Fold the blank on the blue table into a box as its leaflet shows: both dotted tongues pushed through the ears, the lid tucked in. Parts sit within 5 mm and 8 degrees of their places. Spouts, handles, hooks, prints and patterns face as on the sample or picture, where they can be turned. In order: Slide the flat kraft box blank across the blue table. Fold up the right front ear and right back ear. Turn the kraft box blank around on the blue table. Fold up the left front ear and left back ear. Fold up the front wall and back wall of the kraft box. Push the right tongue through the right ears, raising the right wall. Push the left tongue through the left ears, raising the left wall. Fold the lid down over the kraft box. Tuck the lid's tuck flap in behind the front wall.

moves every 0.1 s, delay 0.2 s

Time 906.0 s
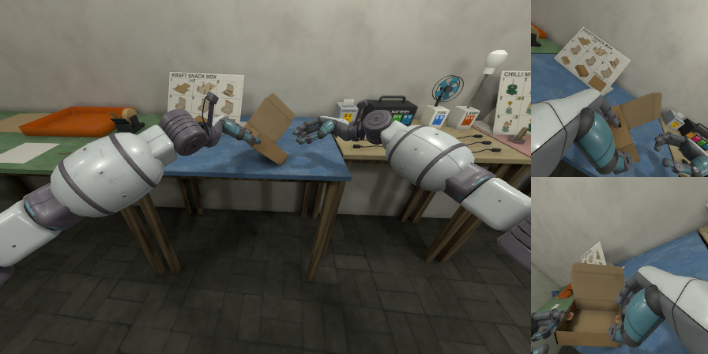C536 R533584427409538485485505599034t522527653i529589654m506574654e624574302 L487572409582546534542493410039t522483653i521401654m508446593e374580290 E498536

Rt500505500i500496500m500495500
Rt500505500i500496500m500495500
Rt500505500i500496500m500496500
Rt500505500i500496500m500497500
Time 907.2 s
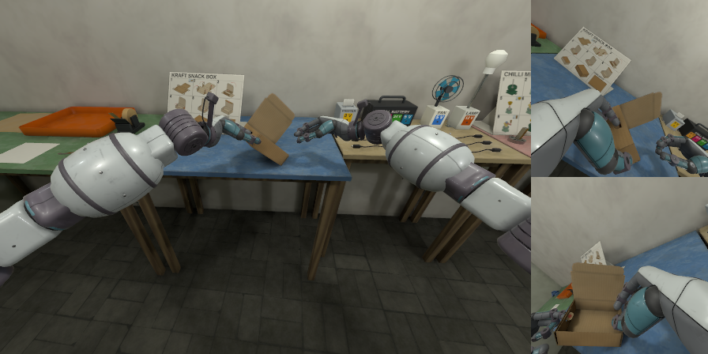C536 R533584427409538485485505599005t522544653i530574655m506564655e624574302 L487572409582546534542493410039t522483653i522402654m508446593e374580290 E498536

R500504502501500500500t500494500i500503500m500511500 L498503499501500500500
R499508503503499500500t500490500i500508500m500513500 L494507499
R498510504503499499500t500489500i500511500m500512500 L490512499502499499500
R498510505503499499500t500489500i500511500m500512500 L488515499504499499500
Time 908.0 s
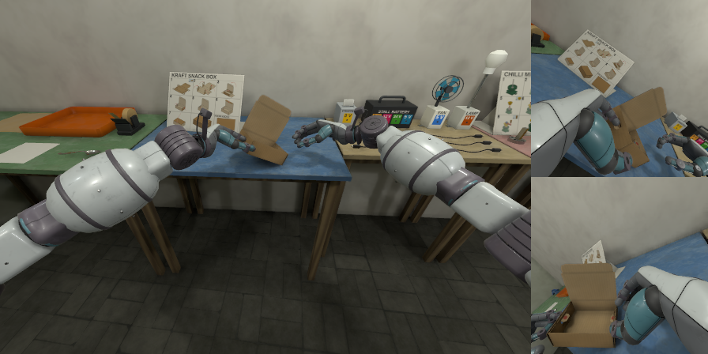C536 R533589429410540485484500599036t522530653i530587654m506587654e620577303 L482579409582543538543498410039t522483653i522402654m508446593e372585285 E498536

R499509505503499499500t500488500i500511500m500511500 L496522502504499499500
R498511504503499499500t500488500i500511500m500511500 L497522503504499499500
R498511504504499499500t500488500i500511500m500511500 L499522504504499499500
R498511504504499500500t500488500i500511500m500511500 L500522504504499499500
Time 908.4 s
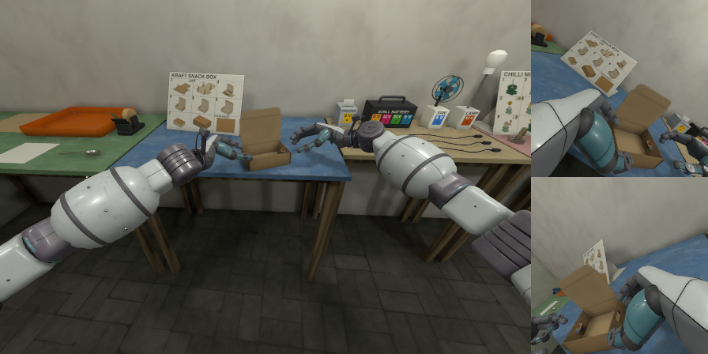C536 R532593431410542486482495598065t521516653i530601655m506601655e617580304 L480588410581541541544503410039t522483653i522402654m508446593e371591281 E498536

R499510505503500500500t500488500i500511500m500512500 L502522505504499499500
R498510505503499499500t500488500i500511500m500512500 L503521505504499499500
R498510505503499499500t500489500i500508500m500512500 L504518504e509514497
R498510504503499499500t500490499i500510500m500511500 L503513503502499500500e506509498
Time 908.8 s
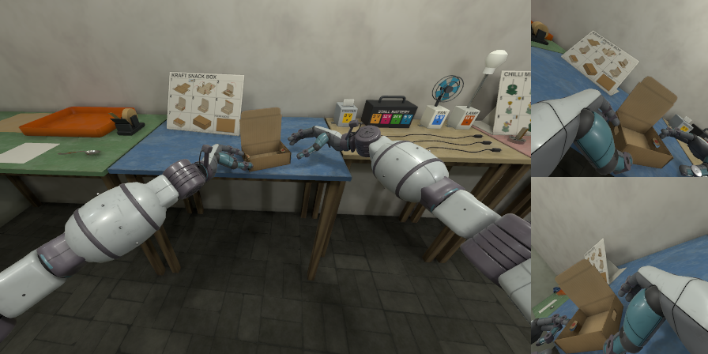C536 R531598433411543487481490598094t521501653i530615655m506615655e614583305 L480597412581538544545507411039t522483653i522402654m508446593e374599278 E498536

R499507502502500500500t500490498i500511498m500511499 L502506502e504505499
Rt500489496i500512496m500511497 L501503500501500500500e502504499
Rt500491496
hold
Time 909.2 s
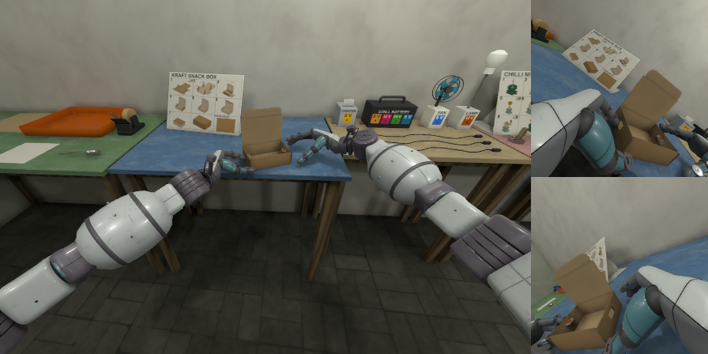C536 R531601434411544487480487597119t521488652i530628654m506629654e610585306 L481602413581536546546509412039t522483653i522402654m508446593e377604277 E498536

Rt500498499i500506497
R499500501500499500500
R491500504500496500500 L494499501500503500500
R481500507500492500500 L488498502500505500500
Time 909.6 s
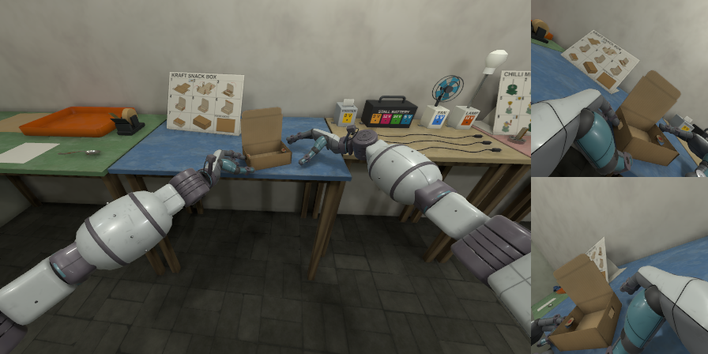C536 R531601434411544487480487597119t521481649i530629654m506635652e611585306 L481601413581536546546510412039t522483653i522402654m508446593e377604277 E498536

R476502504500493500500 L486497508500506500500
R477503498e490498506 L491499512499507500500
R481504494 L495498517500506500500
R482503494 L497497517500505500500
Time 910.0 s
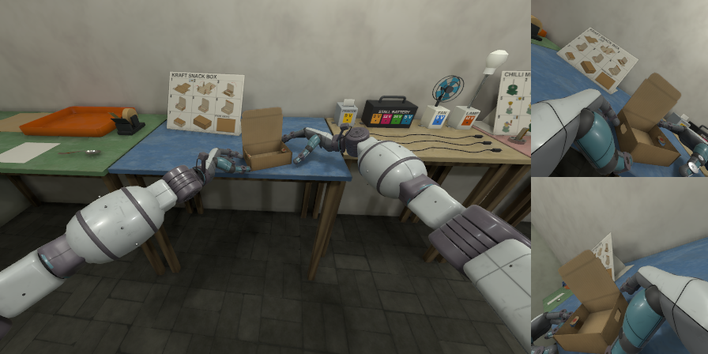C536 R524601435412544480472487595119t521481649i530629654m506635652e602584311 L478601414584536541540510409039t522483653i522402654m508446593e374598277 E498536

R486503496i500504498 L498499512500504500500
Rt500503501i501498501m500499501 Li499498501
Rt500506503i502496502m500495503
Lt502496501i500498501
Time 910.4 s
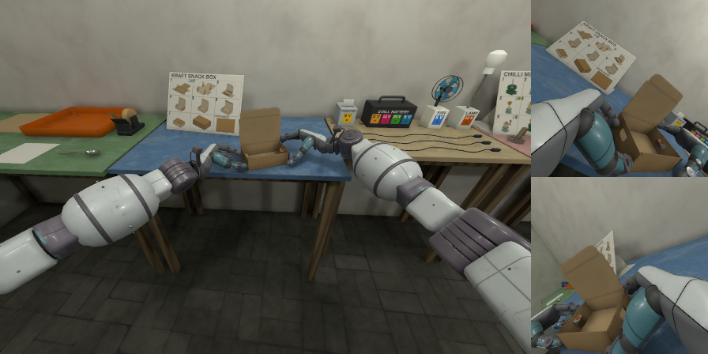C536 R519602434412543482474487596119t521481649i528634652m506635652e602585310 L475600420587536535534510406041t520486653i521403654m508446593e371588283 E498536

Rt501500500m500494502
Rt501501500m500494500 Lt502498501i501501500
Lt502498500
Rm500495500
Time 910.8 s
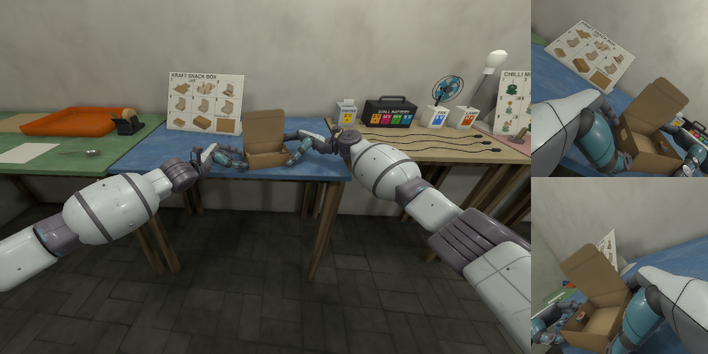C536 R518603433412544480472487595119t521482650i530633652m506629655e602585311 L476600420587536534533510406040t521484654i521400655m508446593e371587283 E498536

Rm500495500
Rm500495500
Rm500495500
Rm500495500
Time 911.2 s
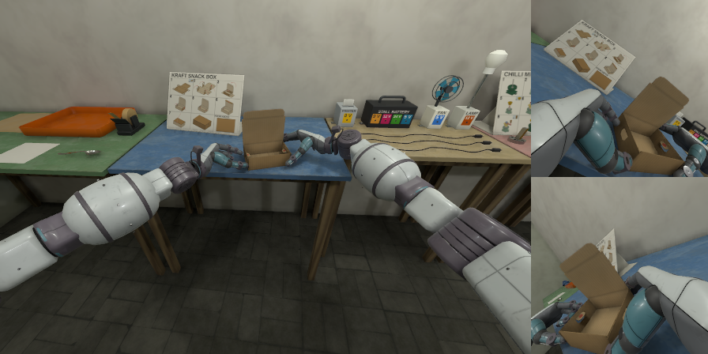C536 R517603433412544480472487595119t521483650i530632653m506623654e601585311 L476600420587536534533510406040t521484653i522401655m508446593e371587283 E498536

Rm500495500
Rm500495500
Rm500495500
Rt500506502i500496502m500499500 Lt503497500
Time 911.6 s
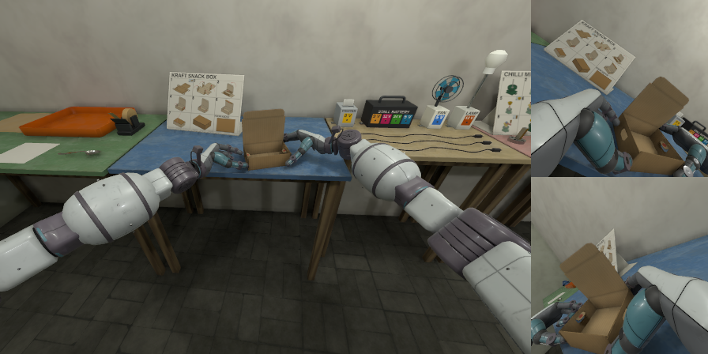C536 R517603433412544480472487595119t522482650i530632653m506617654e602585310 L476600420587536534533510406040t521484653i522401655m508446593e371587283 E498536

Rt500515504i500490503m500497500
Rt500524505i499484504m500494500 Lt503497499
Rt501526505i499484504m500492500
Rt501525505
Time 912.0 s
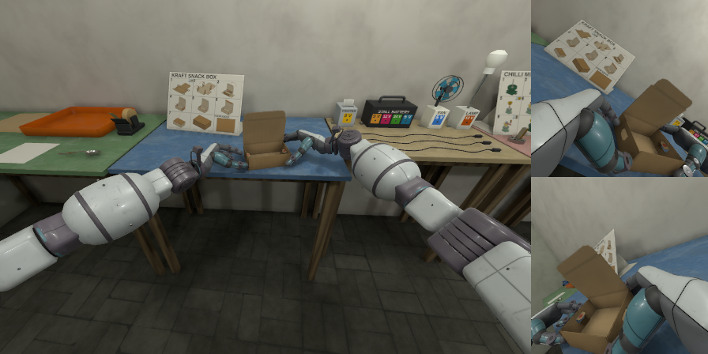C536 R518602434412544480472487595118t521484651i530629654m506616654e602585311 L476600420587536534533510406039t521483653i522401655m508446593e371587283 E498536

Ri500489503 Lt503498500
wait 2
R498501499 L499500500t503499501
L495499499
L490498499
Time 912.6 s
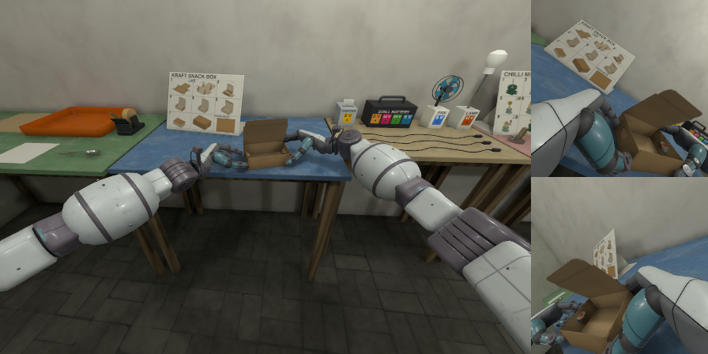C536 R518602433412544480472487595114t521486651i530626655m505615654e601585311 L475600420587536534533510406038t521482653i522401655m508446593e371586283 E498536

L487496500
L490497500t499501500
Lt498502500
hold
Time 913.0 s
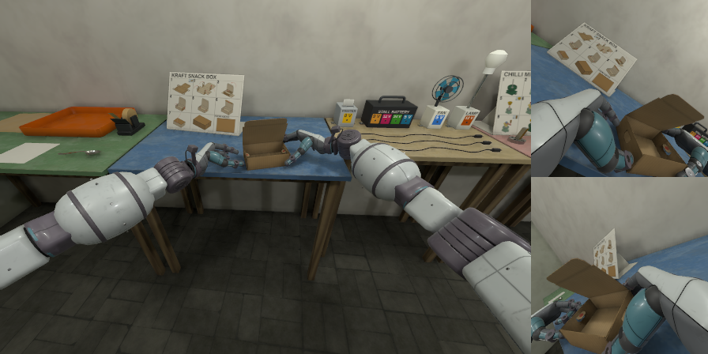C536 R517603433412544480472487595114t522486651i530626655m506615655e602585311 L471599420587536535533510406038t524482653i522401655m508446593e369585282 E498536

hold
hold
L497486504500501506500t499498500i499502500
L494472507500502512500t499495500i499505500
L491458510501503516500t499491500i500508500
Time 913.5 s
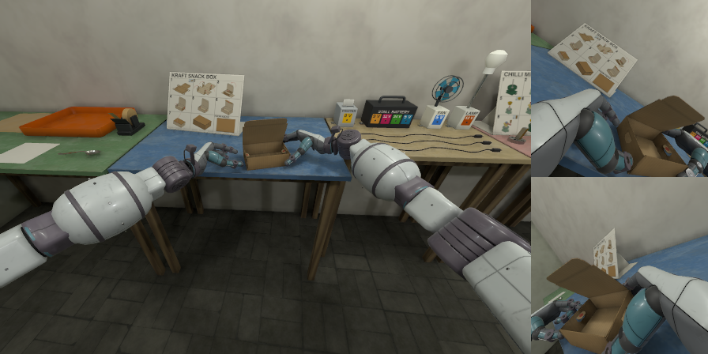C536 R517603433412544480472487595114t522486651i530626655m506615655e602585311 L471599420586537534533510406039t522483653i522401655m508446593e368584282 E498536

L491459509500503518500t500489500i501510500e494443515
L492455511501503519500t500489500i501511500
Rt499523504i498490502m501492500 L495456512500503519500t501492500i501506500
L502457515500504518500t500497500i500505500
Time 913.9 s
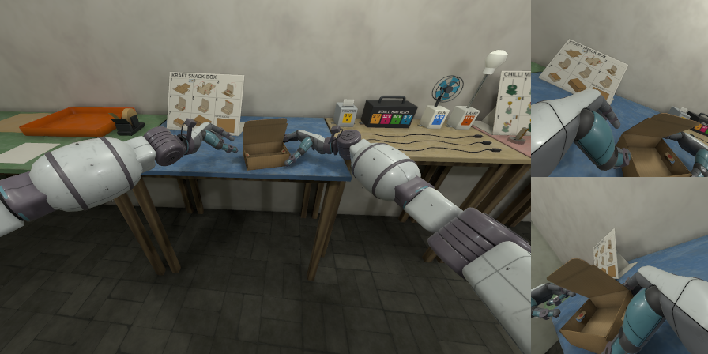C536 R517603433412544480472487595114t522486651i531626655m506615655e601585311 L467583423577555532527518405025t521474653i522410655m508446593e365565287 E498536

L508458518500504518500t500501500i500502500e517454520
L512459519501503518500t500497499i501507499m500500499e523457523
L514460519501502517500t500499500i500501500m500499500e526461522
L523471517501503517500t500498500e532468524
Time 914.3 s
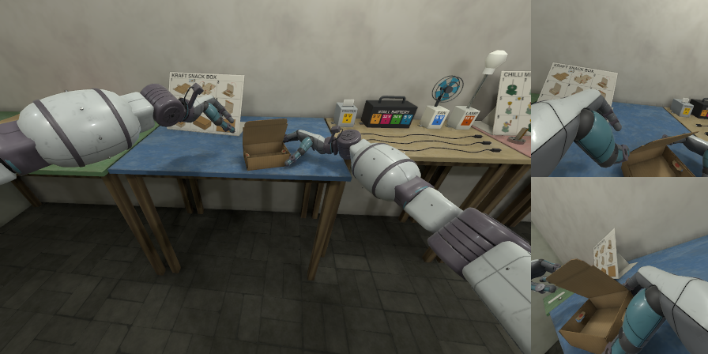C536 R517603433412544480472487595114t522486651i530626655m506614655e602585311 L468567430563572529517524404018t521469654i523416655m508446593e369546295 E498536

L532482517501503517500e538475526
L536493514501502515500e537481523
L532497512501501512500e533485519
Ri499491502m500494500 L519498507500501507500
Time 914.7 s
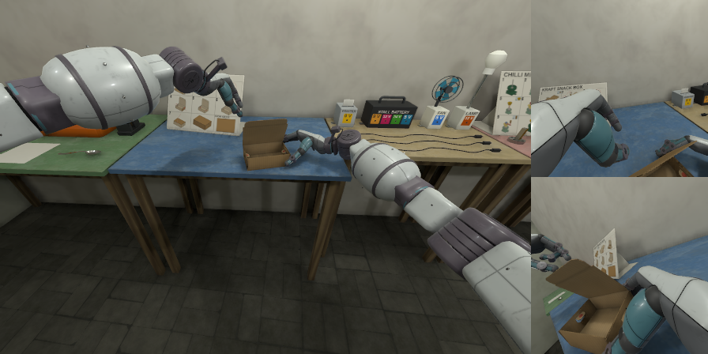C536 R517602433412544480472487595114t522485651i530626655m506614655e602585311 L478556437545585527506528404016t521467653i523417655m508445593e382532305 E498536

L506500502500500503500m500501500
L499500500
hold
hold
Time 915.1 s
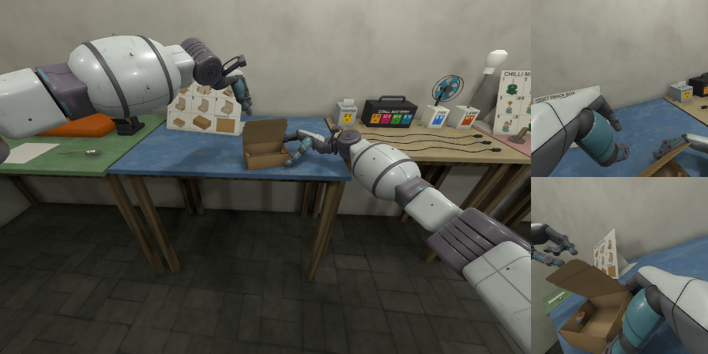C536 R517602433412544480472487595114t522485651i530626655m506614655e601585311 L484556439538588527503528404016t521467653i523416655m508446593e391527310 E498536

hold
L501501501
L502501501
hold
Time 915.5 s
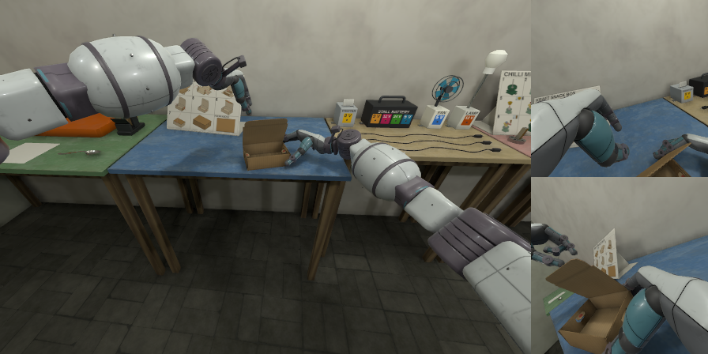C536 R517602433412544480472487595114t522485651i530626655m506614655e602585311 L484556439538588528503528404016t521467653i523416655m508446593e391528310 E498536

hold
hold
L509508485504500501500
L519517470508500501500
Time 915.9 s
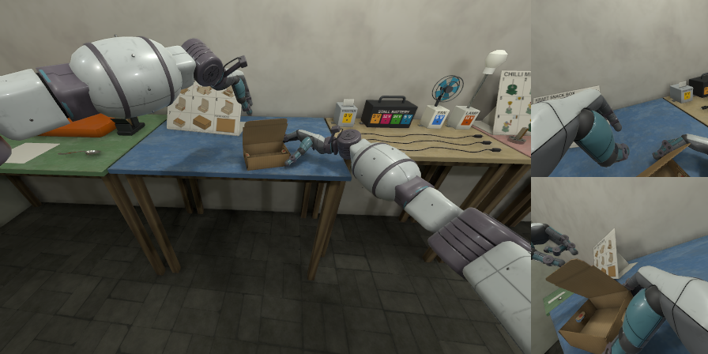C536 R517602433412544480472487595114t522485651i530626655m506614655e602585311 L484556439538588528503528404016t521467653i523416655m508446593e391528310 E498536

L526523463509500502500
L527524466508500502500e490519495
L530527471507500501500e500521501
L530531476507500501500e504525503
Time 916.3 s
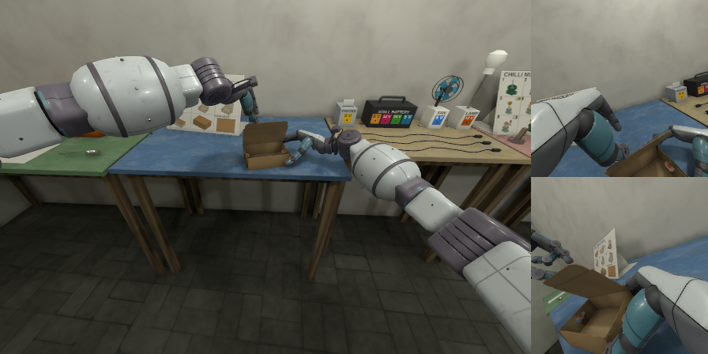C536 R517602433412544480472487595114t522486651i530626655m506614655e602585311 L492562428536586537503538408015t521467653i523416655m508446593e387532308 E498536

L529534480508500502500e507530504
Ri499493502 L528536482508500502500e509533504
L527539485509500502500e512536504
L524540488510500502500t500501500e513538503
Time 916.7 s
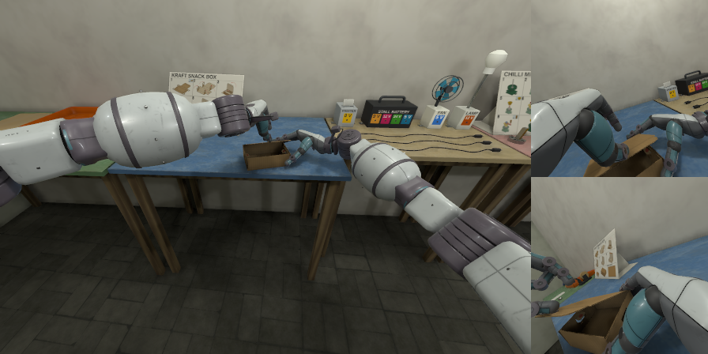C536 R517602433412544480472487595114t522486651i530626655m506614655e602585311 L504575419534582546502548412015t521467653i523416655m508446593e387542308 E498536

L518535490511500502500
Ri499492502m501491500 L510527492512500503500
L504519495511500503500
L501515498509500502500
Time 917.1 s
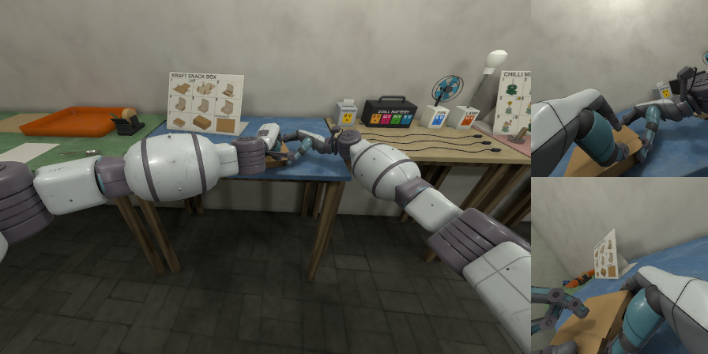C536 R517603433412544480472487595112t522488652i530626655m506616655e602585311 L512588414531576557501560420014t521465653i523417655m508446593e392557309 E498536

L499508504t500504501
L497501509499500500500
L496494512494500499500e501484504
L497489511490500498500t499500500e501476506
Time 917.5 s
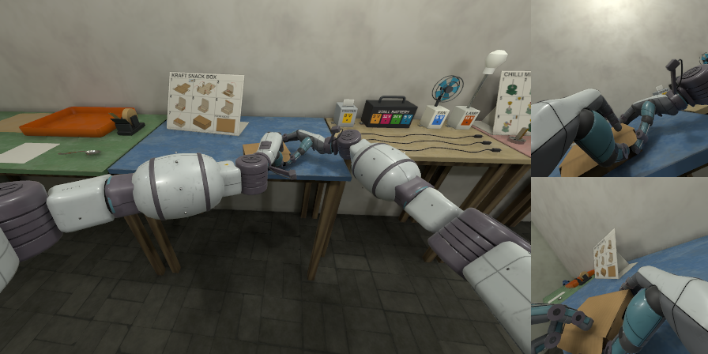C536 R517603433412544480472487595112t522489652i530626655m506617655e602585311 L513593414530570565499568427016t522468653i523417655m508446593e393566308 E498536

R500500499500499500500m501488499 L497487511486500497500e502471507
L497487511483500496500t499497499e503469507
L496487513482500496500t498495499e505467507
L496489513483500497500t498493499e506469506
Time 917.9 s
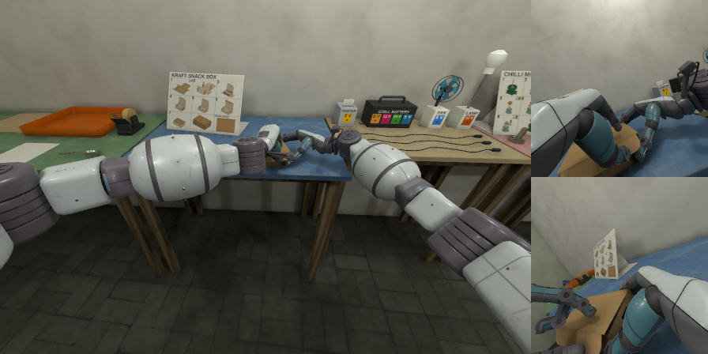C536 R517602433412544480472487595112t522490652i530627654m506618655e602585311 L512589417533578553501556417021t522472654i523417655m508446593e393558310 E498536

L497493509489500498500t498493499
R500501500 L499496504t498492498
hold
hold
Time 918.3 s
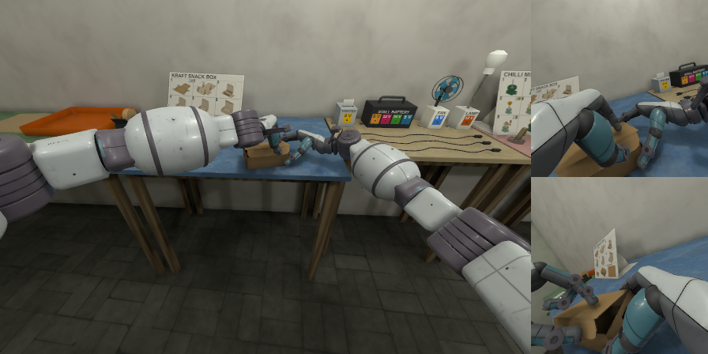C536 R517603433412544480472487595112t522490652i530627654m506617655e601585311 L511586420536585537503539408018t522469654i523417655m508446593e395547312 E498536

Lt499496499
Rt498518503m501488500 L499501501
hold
Lt499498500
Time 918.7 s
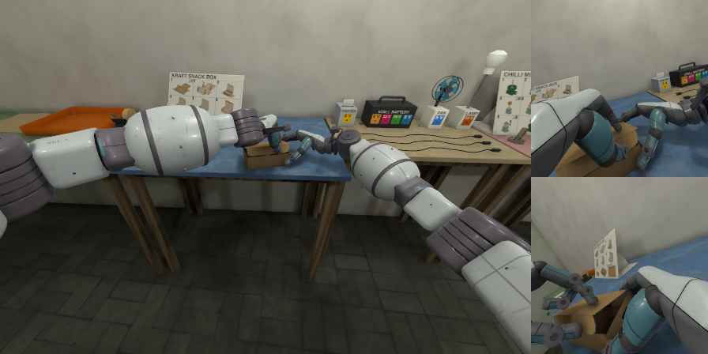C536 R517603433413544480472487595112t522490652i530627654m506617655e601585311 L511586420536585537503539408014t521466652i523417655m508446593e396547313 E498536

L499501502499500500500
L498501504497500500500
L498502506496500500500t499498500
L498502507495501500500t499498500
L498503506494501499500t499498500
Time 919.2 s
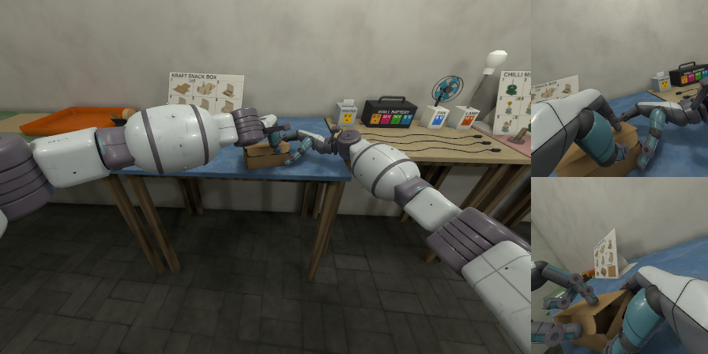C536 R517603433413544480472487595112t522490652i530627654m506617655e601585311 L511586421537586535503537407015t521466653i523417655m508446593e396546313 E498536

L498502506492500498500t499498500
L499503504490500498500
L499503503489500498500e507489504
L500505499490500498500
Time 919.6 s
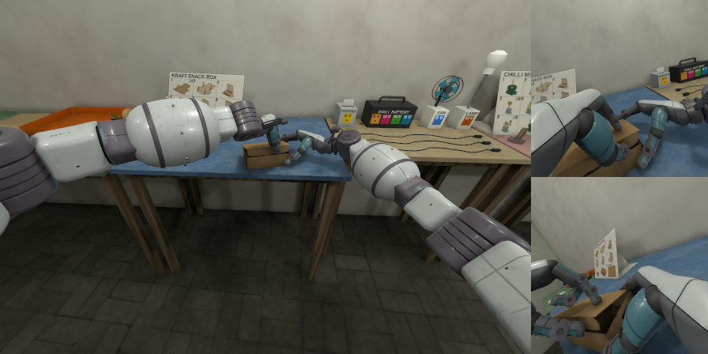C536 R517603433413544480472487595112t522490652i530627654m506617655e601585311 L511587423538588527503529404016t521468654i523417655m508446593e398544314 E498536

L501507495493500499500
L501508494t500496499
L501509496i500504499
Lt501501500i501507499
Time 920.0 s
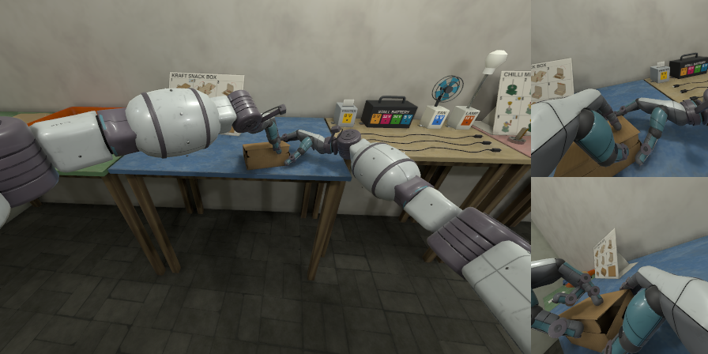C536 R517603433413544480472487595112t522490652i530627654m506617655e601585311 L511586422541590517504517402017t520467654i522413655m508446593e399541315 E498536

Lt501502500i501509498
Li501510498
L501506499501500501500i500511498
L501501499508500503500t500501500i500512498
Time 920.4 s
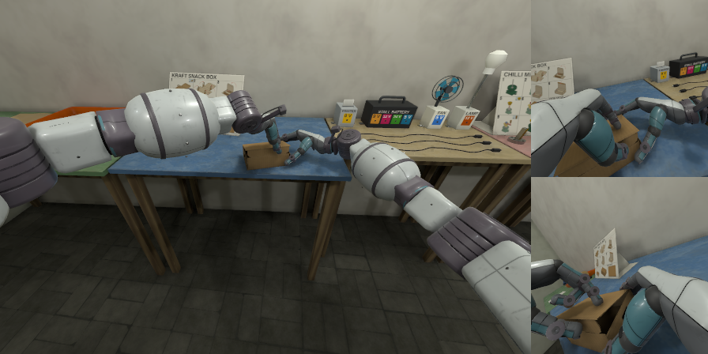C536 R517602433413544480471487595112t522490652i530627654m506617655e601585311 L511587421541590517504517402017t521466653i523411655m508446593e399541314 E498536

L501498499512500503500i501512498e494504497
L500496501511500502500i500505499
L500497503507500502500i500497501
L500501505503500501500i499495501
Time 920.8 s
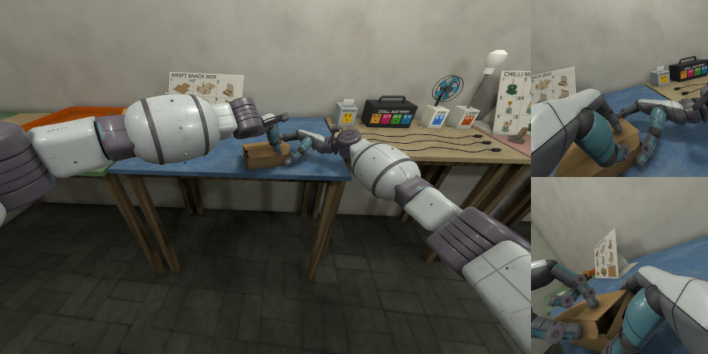C536 R517602433413544480471487595112t522490652i531627654m506617655e601585311 L511586421538588528503529404014t522469653i524422654m508446593e397542314 E498536

L499503506t499497500i499496501
L499504505
L499503504499500500500t500494499
Lt500493499i500499500
